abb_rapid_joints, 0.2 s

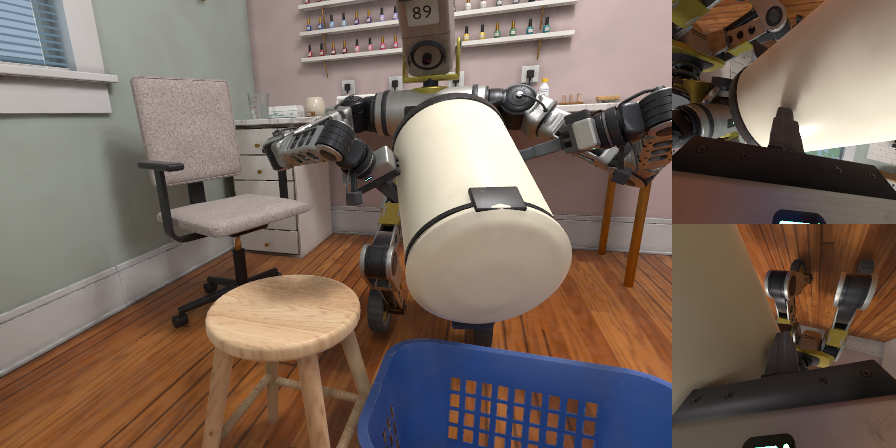R joints 72 24 -70 80 -56 101 55, 372 -29 621, -67 41 -62, -10 -88 -47, 0. L joints 34 56 -15 98 -44 102 107, 354 224 705, -32 -88 -34, 92 -37 9, 0. Torso joints 42. Camera 1188 138 790, -90 -34 -27, -34 94 -4
T_ROB_R: MoveAbsJ [71.9,23.8,-70.4,79.5,-56.2,101.0,55.3], vmax, fine, tool0;
T_ROB_R: g_MoveTo 0.0;
T_ROB_L: MoveAbsJ [33.8,55.7,-14.7,97.8,-44.0,101.6,107.3], vmax, fine, tool0;
T_ROB_L: g_MoveTo 0.0;
Set_torso [42.1];

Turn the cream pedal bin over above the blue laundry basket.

T_ROB_R: MoveAbsJ [72.4,21.8,-70.1,78.5,-52.8,101.6,58.0], vmax, fine, tool0;
T_ROB_L: MoveAbsJ [33.2,54.2,-16.1,98.0,-42.9,99.5,109.1], vmax, fine, tool0;
Set_torso [43.1];
